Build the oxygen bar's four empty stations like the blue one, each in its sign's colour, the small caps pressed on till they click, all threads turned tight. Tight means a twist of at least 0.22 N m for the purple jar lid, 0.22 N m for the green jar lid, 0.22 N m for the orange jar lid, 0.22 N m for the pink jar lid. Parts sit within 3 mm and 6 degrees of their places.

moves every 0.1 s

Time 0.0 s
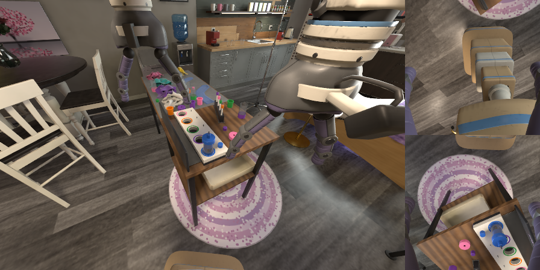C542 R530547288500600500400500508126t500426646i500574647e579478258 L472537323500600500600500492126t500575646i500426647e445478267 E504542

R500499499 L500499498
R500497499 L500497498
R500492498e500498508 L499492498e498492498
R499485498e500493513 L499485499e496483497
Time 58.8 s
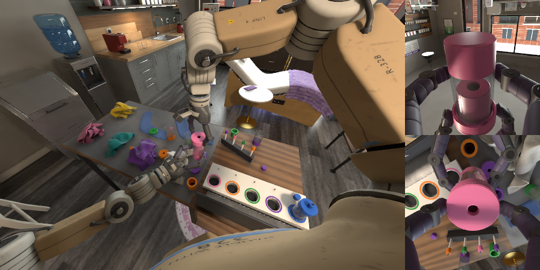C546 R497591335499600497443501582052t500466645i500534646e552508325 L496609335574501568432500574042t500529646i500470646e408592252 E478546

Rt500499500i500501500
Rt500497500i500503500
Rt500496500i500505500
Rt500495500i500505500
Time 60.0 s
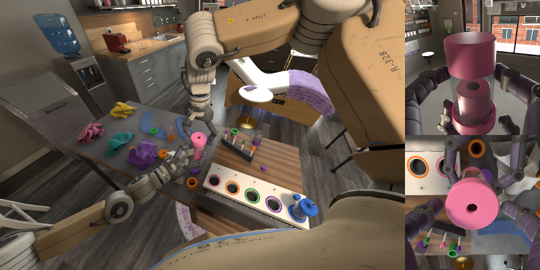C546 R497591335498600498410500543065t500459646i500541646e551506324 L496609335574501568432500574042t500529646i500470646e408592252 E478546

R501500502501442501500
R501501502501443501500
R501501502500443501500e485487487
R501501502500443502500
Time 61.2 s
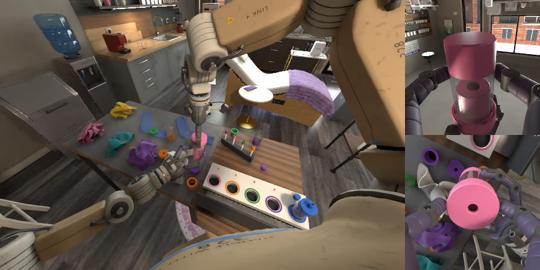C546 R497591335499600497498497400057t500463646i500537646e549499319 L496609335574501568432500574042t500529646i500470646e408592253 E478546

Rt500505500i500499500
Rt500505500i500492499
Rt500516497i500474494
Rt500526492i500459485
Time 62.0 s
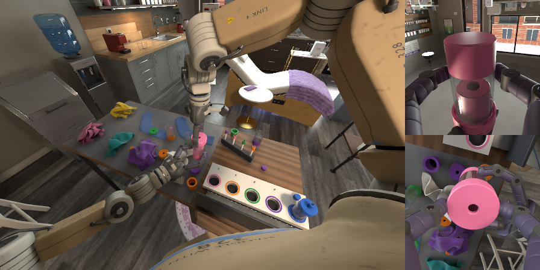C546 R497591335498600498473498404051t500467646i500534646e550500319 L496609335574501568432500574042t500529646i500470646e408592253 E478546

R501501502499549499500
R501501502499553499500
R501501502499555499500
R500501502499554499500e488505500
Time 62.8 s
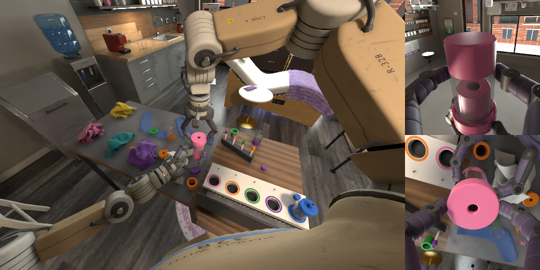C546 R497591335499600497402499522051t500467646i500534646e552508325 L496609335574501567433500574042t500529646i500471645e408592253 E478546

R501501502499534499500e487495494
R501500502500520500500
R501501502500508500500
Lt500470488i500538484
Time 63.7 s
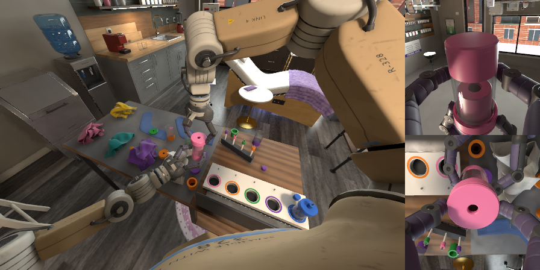C546 R497591335498600497410500543051t500467646i500534646e552507325 L496609335575501567433500575043t500531646i500471645e408592253 E478546

Lt500505500i500496500
Lt500510500i500490501
Li500489502
Lt500505500i500493502
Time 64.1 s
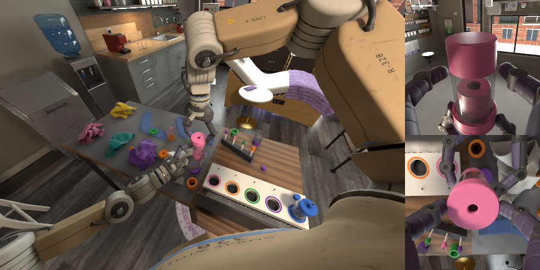C546 R497591335498600497410500544051t500467646i500534646e552508325 L496609335574501568432500574061t500540646i500462646e408592252 E478546

Li500498501
hold
L500502501t500503500i500498500
L493502495
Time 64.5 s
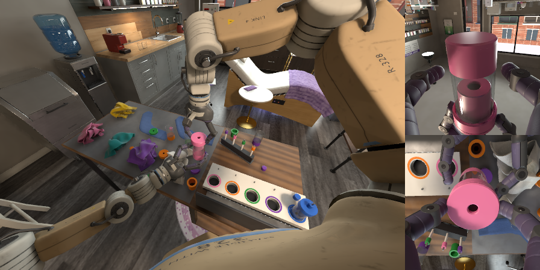C546 R497591335499600497410500545051t500467646i500534646e552508325 L496609335574501568432500574065t500541646i500460647e408592252 E478546

L483503487t500502500
L471503476
R501502501 L462503468
R505509500 L459503466501500499500
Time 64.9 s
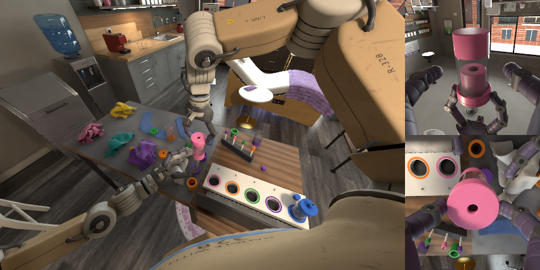C546 R497591335499600497410500545051t500467646i500534646e552508325 L485610325573501568432500573069t500543646i500458647e397592243 E478546

R511518499501500500500 L461503467
R518530497501500499500 L470503475
R522538495501500499500 L481502484500500500500
R526546494501500499500e500518507 L490502493
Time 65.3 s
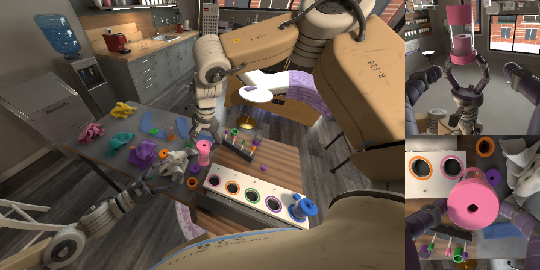C545 R503602334500600499410500545051t500467646i500534646e557514329 L472610314573500568432500573069t500543646i500458647e386589231 E478546

R527548494502499499500
R525545494502499499500
R523541494501500499500
R517531496501500499500
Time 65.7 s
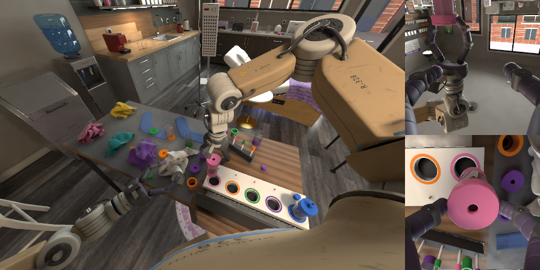C546 R513621330501600501410501544051t500467646i500534646e561523333 L471610313573500568432500573069t500543646i500458647e385588230 E478546

R512520498
R506511500
hold
R501501502
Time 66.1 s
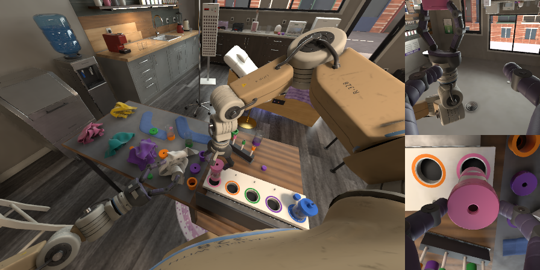C546 R516626329502600502410501544051t500467646i500534646e562527334 L470610313573500568432500573069t500543646i500458647e385588230 E478546

hold
hold
hold
hold
L501503504
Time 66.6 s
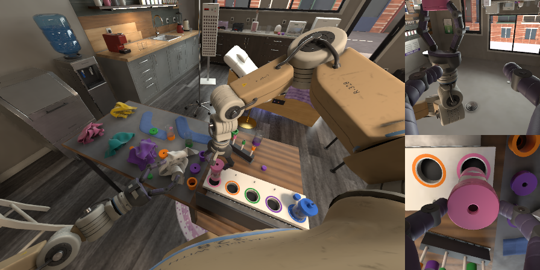C545 R516626329502600502410501544051t500467646i500534646e562527334 L471610313573500568432500573069t500543646i500458647e385588230 E478546

hold
L501503503
L501502502
hold
hold
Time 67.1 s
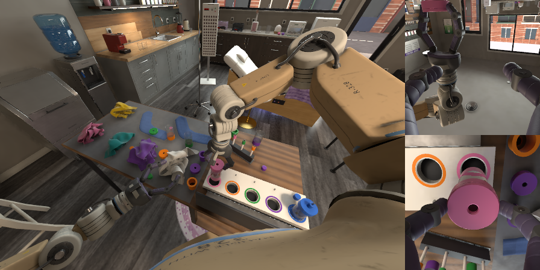C546 R516626329502600502410501544051t500467646i500534646e562526334 L471611313573500568432500573069t500543646i500458647e386589231 E478546

R499510499499500501500
R497518496498500501500
R498521497498500501500
R499518500
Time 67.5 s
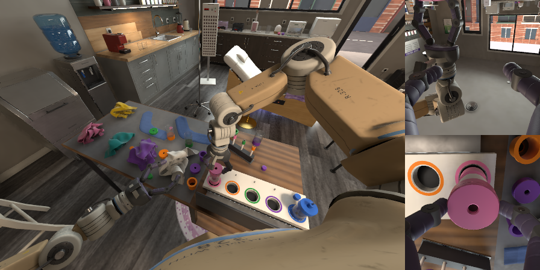C546 R515631327501600500410501544051t500467646i500534646e561531334 L471611313573500568432500573069t500543646i500458647e386589231 E478546

R501518501
R501518501e483507499
R501512502
hold
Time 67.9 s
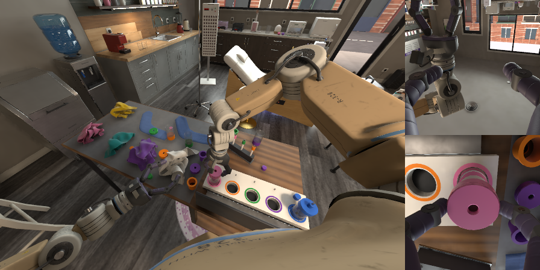C545 R515637327500600500410500544051t500467645i500534646e560534335 L471610313573500568432500573069t500543646i500458647e386588231 E478546

hold
R501503502
Rt500523493i500465489
Rt500508498i500488498
Rt500499500i500501500
Rt500497500i500503500
Rt500496500i500505500
Rt500492500i500507500
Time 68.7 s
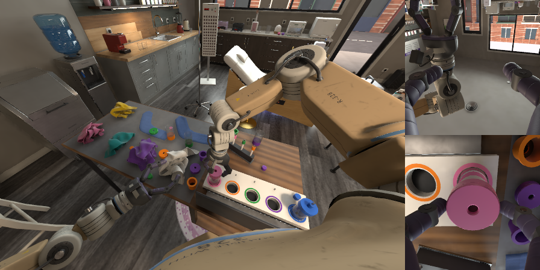C545 R515637327500600500410500544058t500463645i500538646e560534335 L471610313573500568432500573069t500543646i500458647e386588231 E478546

hold
Rt500496500i500503500
R501499502
R501490502
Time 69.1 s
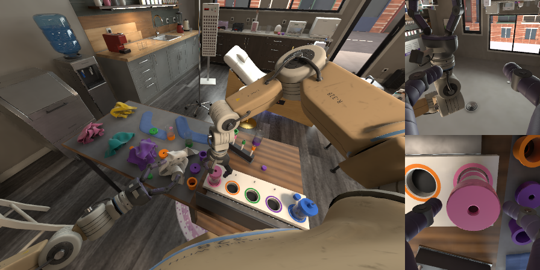C545 R515637327500600500410500544069t500457645i500542646e560534335 L471610313573500568432500573069t500543646i500458647e386588231 E478546

R502480505500502501500
R511476520500511503500
R521478537499521505500t500506500i500494500
R528486549498528507500t500512500i500488500
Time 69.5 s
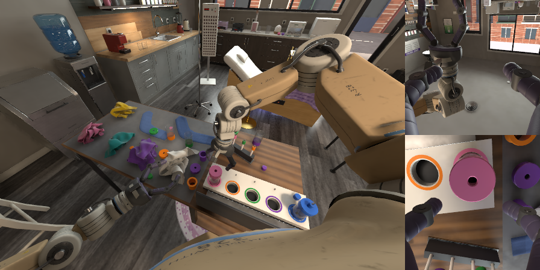C545 R519627335496600500418497557067t500458645i500542646e570529334 L471610313573500568432500573069t500543646i500458647e386588231 E478546

R531493555498531508500t500512500i500488500e533498497
R532498557498533509500t500511500i500488500e528502496
R532499558497534509500t500507500e522505496
R532500557495533509500t500507499i500489498e516508497
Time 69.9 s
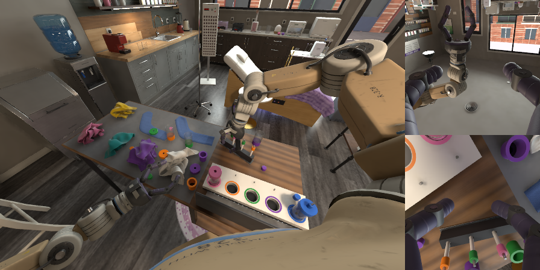C546 R532625357484599501453492588040t500472646i500528646e585531332 L470611313573500568432500573069t500543646i500458647e386589230 E478546

R532500557495533509500t500503500i500496500
R531500556495531509500t500501500i500498500
R529501552494528508500t500511497i500484495
R522501541495522506500t500502501i500499501
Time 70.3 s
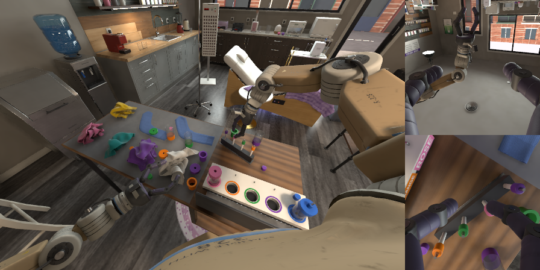C546 R544624379472596502497497600028t500477645i500521645e586537332 L470611313573500568432500573069t500543646i500458647e385589230 E478546

R515502529497515504500t500507498i500489497
R508502517499508502500t500496502i500507503
R504503509t500497501
R501503505
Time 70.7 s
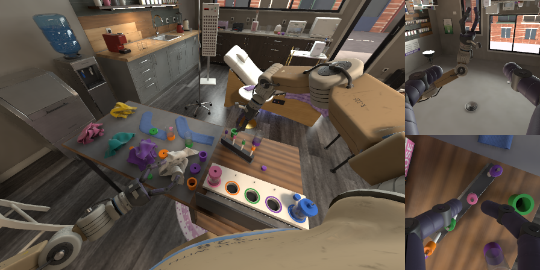C546 R548624385469595503511500599024t500479645i500519646e583540333 L470611313573500568432500573069t500543646i500458647e385589230 E478546

hold
hold
hold
R501512504
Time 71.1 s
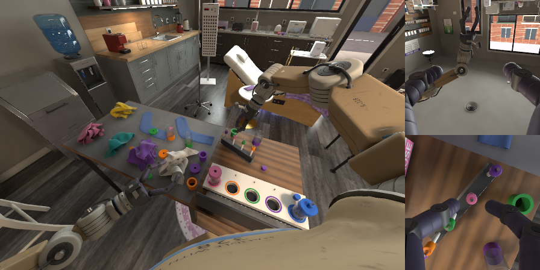C546 R548624385469595504511499599028t500477646i500522647e583540333 L470611313573500568432500573069t500543646i500458647e385589230 E478546

R501523504
R500531505499500499500
R500534505
R500532504
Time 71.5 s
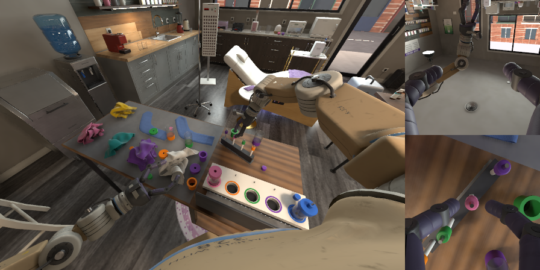C546 R547634385470595503510500599028t500477646i500522647e579547334 L470611313573500568432500573069t500543646i500458647e385589230 E478546

R501526504500501500500t500504500i500495500
R501515504
R501508505t500505500i500495500
R501504505t500504500i500495500
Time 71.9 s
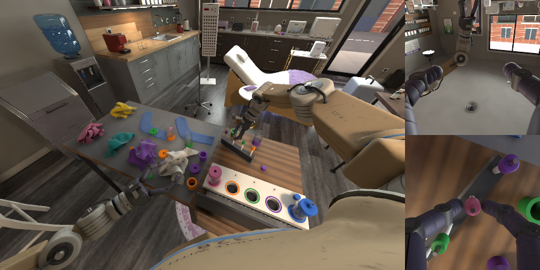C546 R548641385470595503511500599019t500482646i500518647e577552334 L470611313573500568432500573069t500543646i500458647e385589230 E478546

Rt500504500i500495500
Rt500504500i500495500
Rt500501500i500498499
Rt500505498i500491496
Rt500510496i500484493
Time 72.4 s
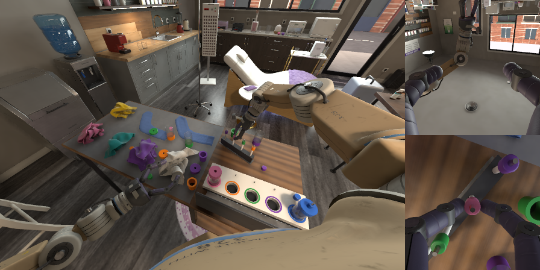C546 R548640385470595504511500599015t500484646i500515647e577552334 L470611313573500568432500573069t500543646i500458647e385589230 E478546

Rt500513494i500481491
Ri500482492
Rt500513495i500481492
hold
hold
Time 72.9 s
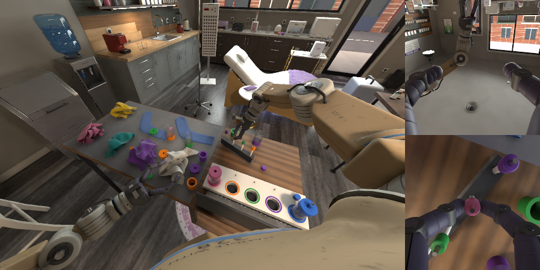C546 R548640385470595504511500599012t500485645i500514646e577552334 L470611313573500568432500573069t500543646i500458647e385589230 E478546

R501491505
R501478504
R499464500500498500500 L501501502
R495456493499494500500
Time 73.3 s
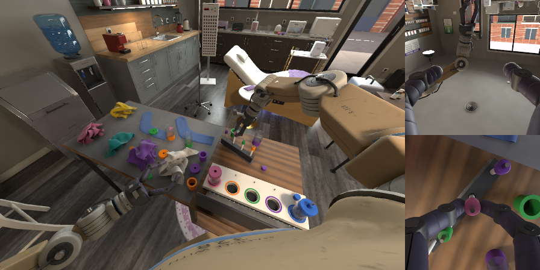C546 R547631385470595504510499599012t500485646i500514646e582545333 L470611313573500568432500573069t500543646i500458647e385589230 E478546

R487459477499487499500
R479467460499479498500e520464492
R475474450499474498500
R474478447498472499500
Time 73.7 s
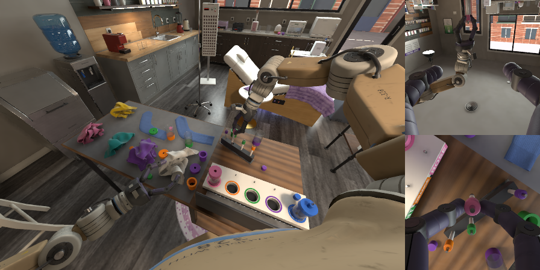C546 R541617372472596498489499599012t500485646i500514646e590532331 L470610313573500568432500573069t500543646i500458647e385588230 E478546

R473481447498472500500
R473482448498472501500
R474483449498473501500
R476484452497475501500
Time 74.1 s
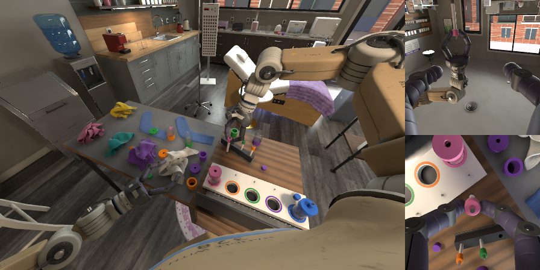C546 R530608350475596487452499588012t500485646i500514646e591526329 L470610313573500568432500573069t500543646i500458647e385588230 E478546

R481488464497481502500
R488493476498487502500e485490502
R494498489498493501500e488491502
hold
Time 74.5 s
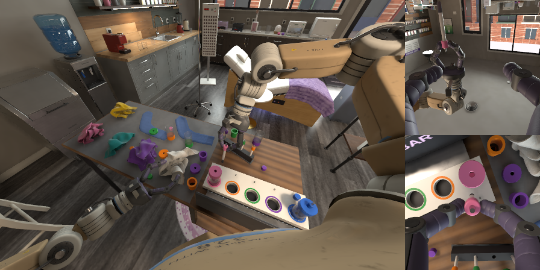C545 R523603335478595479431500573012t500485646i500514646e589523330 L470611313573500568432500573069t500543646i500458647e386589231 E478546

hold
hold
hold
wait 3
R500501503
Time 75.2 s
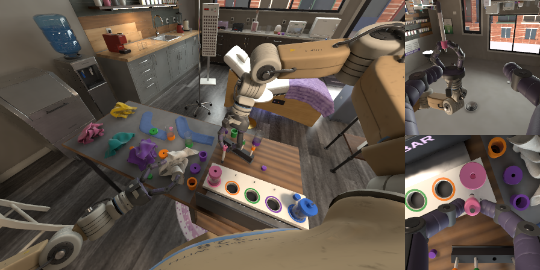C546 R523603335478595478431501573012t500485646i500514646e589523330 L470611313573500568432500573069t500543646i500458647e386589231 E478546

hold
hold
hold
R493505495
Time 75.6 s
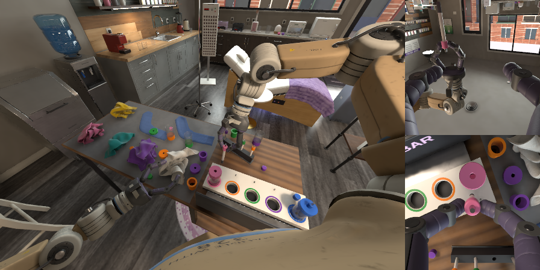C546 R523603335478595478431501573012t500485646i500514646e589523330 L470611313573500568432500573069t500543646i500458647e386589231 E478546

R486509489
R483513485
R484515486501500500500
R490517491
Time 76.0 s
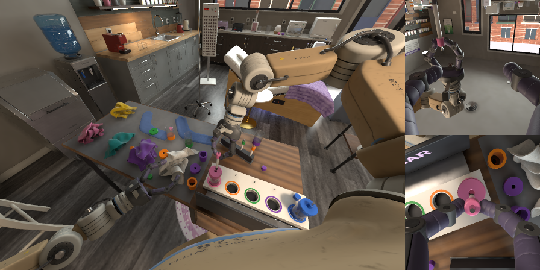C546 R516608329478595479431500573012t500485646i500514646e584526331 L470611313573500568432500573069t500543646i500458647e386589231 E478546

R497520498
R500528502
R501536503
R501540502e482518505
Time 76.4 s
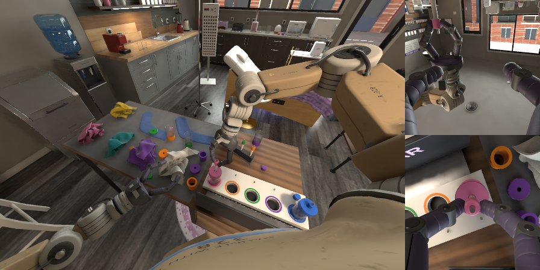C546 R515621328478595479431500573012t500485646i500514646e582532333 L471611313573500568432500573069t500543646i500458647e386589231 E478546

R500541502e482517505
R501534502
R501525502
R501514502
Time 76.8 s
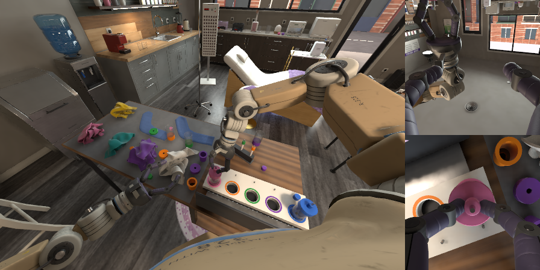C546 R515632328478595479431500572012t500485646i500514646e580540334 L471611313573500568432500573069t500543646i500458647e386589231 E478546

hold
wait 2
Rt500506498i500491497
Rt500501500i500499500
Rt500498500i500502500
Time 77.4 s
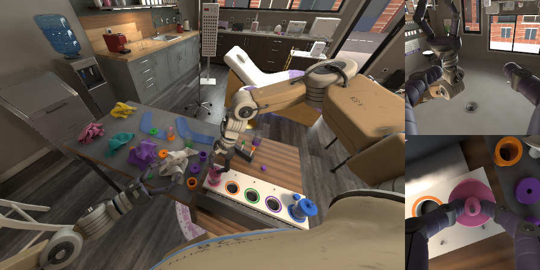C545 R515633328478595479431500572013t500485646i500514646e579540334 L471611313573500568432500573069t500543646i500458647e386589231 E478546

Rt500496500i500504500
Rt500493500i500507500
Rt500492500i500508500
Rt500491501i500509501
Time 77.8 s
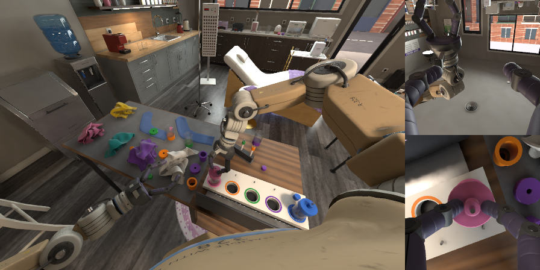C545 R515633328478595479431500572021t500481645i500518645e579540334 L471611313573500568432500573069t500543646i500458647e386589231 E478546

Rt500492501i500508501
R502497502t500494502
R502487502t500499501i500500501
R499475507500502500500t500499500i500499500
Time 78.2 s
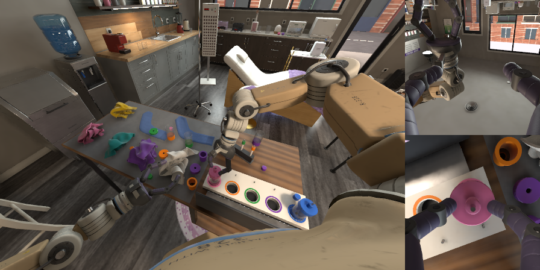C546 R515632328478595479431500573034t500474646i500524646e580539334 L471611313573500568432500573069t500543646i500458647e386589231 E478546

R496468516499505500500t500495500i500505500
R491478529499511500500t500488500i500513500
R486502543499516500500t500488500i500515500
R483524551500519500500
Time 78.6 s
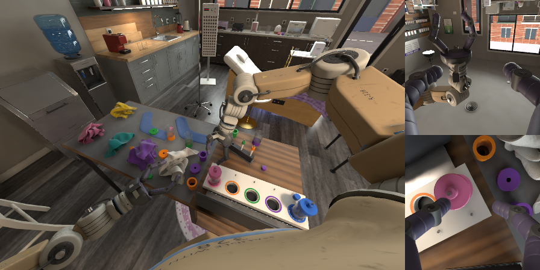C545 R511623338475595482442500582052t500465646i500533647e578535334 L470611313573500568432500573069t500543646i500458647e386589231 E478546

R483534553500520500500t500496500e462518505
R484536549500519500500
R485534545501518500500
R488530538501515501500
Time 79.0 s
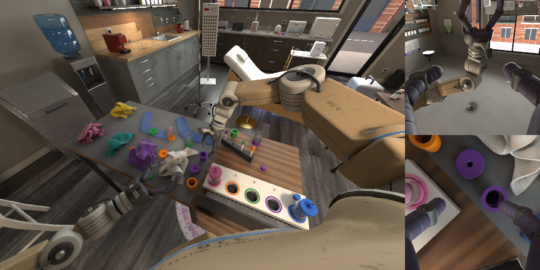C546 R505636358471595488466501594061t500461646i500538646e564545335 L471611313573500568432500573069t500543646i500458647e386589230 E478546

R491522529501511501500
R495515519501507500500
hold
hold
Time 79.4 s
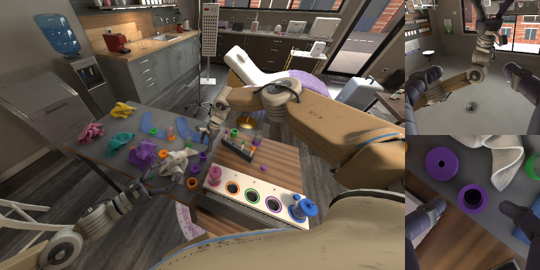C546 R502641366470595492477501597061t500461646i500538646e556551334 L471611313573500568432500573069t500543646i500458647e386589230 E478546

hold
hold
hold
R500503503
hold
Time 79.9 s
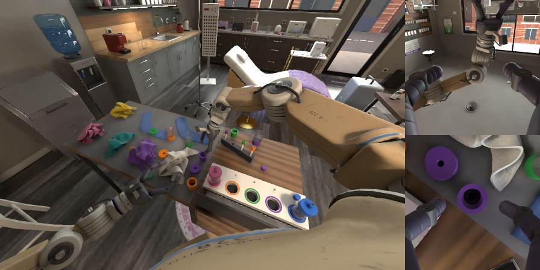C546 R502642366470595493477500597061t500461646i500538646e557551334 L471611313573500568432500573069t500543646i500458647e386589230 E478546

hold
hold
R500511502
R500521502
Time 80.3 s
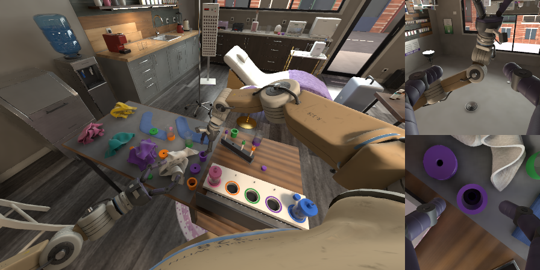C546 R502644366470595492477500597061t500461646i500538646e556552334 L471611313573500568432500573069t500543646i500458647e386589231 E478546

R499530503
R500532503
R500530502
R500523503t500505500i500495500
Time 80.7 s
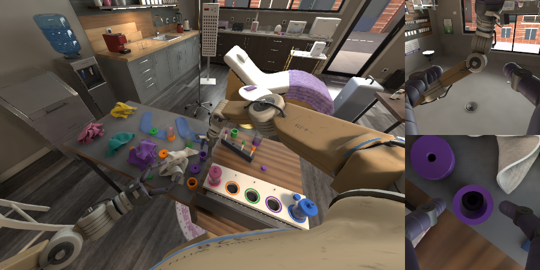C546 R502654366470595492477501597061t500461646i500538646e550561330 L471611313573500568432500573069t500543646i500458647e386589230 E478546

R500513504
Rt500505500
Rt500505500i500495500
R500503503t500505500i500495500
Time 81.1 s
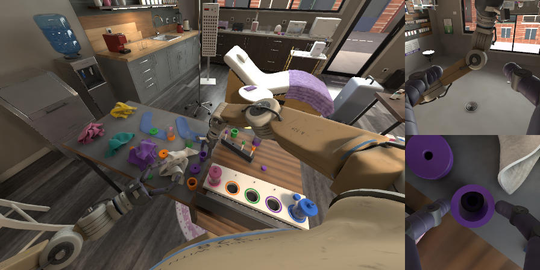C546 R502657366470595492477500597049t500468646i500533646e548563329 L471611313573500568432500573069t500543646i500458647e386589230 E478546

Rt500505500
Rt500501500i500499500
Rt500506499i500492499
Rt500511497i500483496
Rt500516495i500476493
hold
Rt500516496i500476493
Rt500516496
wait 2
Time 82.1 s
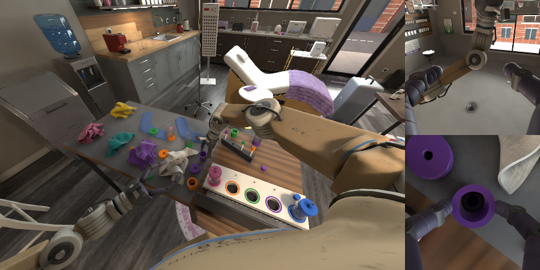C546 R502657366470595493477500597043t500471646i500530646e549563329 L471611313573500568432500573069t500543646i500458647e386589230 E478546

R501491503501499500500
R504478504502495500500
R513467507506482499500
R523466508511470498500e522456512
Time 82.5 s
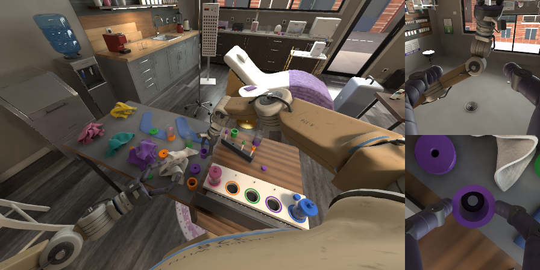C546 R504649366471596494466496594043t500471646i500530646e555556333 L471611313573500568432500573069t500543646i500458647e386589230 E478546

R530469510514462497500e522457509
R532477510513459496500e516467505
R532483511513457494500e513478501
R531486511512457494500e512482501
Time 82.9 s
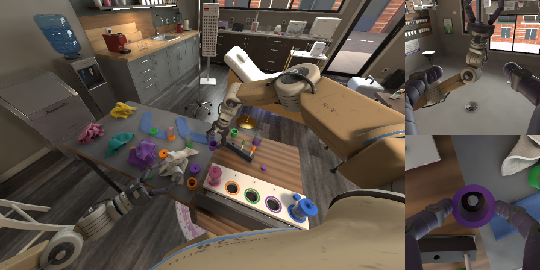C546 R517637370479598499421483559043t500471646i500530646e565543335 L471611313573500568432500573069t500543646i500458647e386589230 E478546

R531486511511456494500e512484500
R531489510510457493500e510486499
R532490511510456492500e510485499
R532490511509456492500e512485499
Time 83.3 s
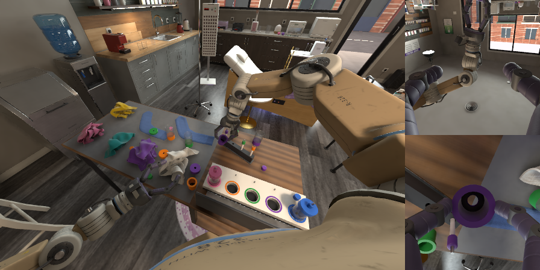C546 R530631374487599505401487497043t500471646i500530646e572538335 L471611313573500568432500573069t500543646i500458647e386589230 E478546

R531490511508457492500e511488498
R531490511507456491500e512491498
R531490511506456490500e509492498
R531489511505456489500e510487497
